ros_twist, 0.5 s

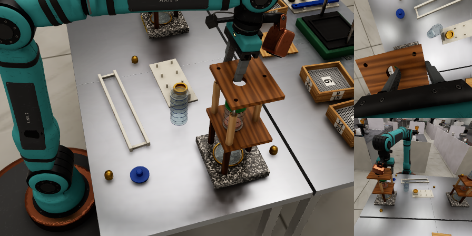R 534 -310 337, -13 5 -99, 35 94 0, 61. Base. Camera -37 -847 1008, 39 54 -75, 81 -59 0

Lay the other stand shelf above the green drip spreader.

twist: {linear: {x: 0.001, y: -0.001, z: -0.015}, angular: {x: 0.00, y: -0.01, z: -0.02}}
gripper: {position: 0.050}
cmd_vel: {linear: {x: 0.000, y: 0.000}, angular: {z: 0.000}}
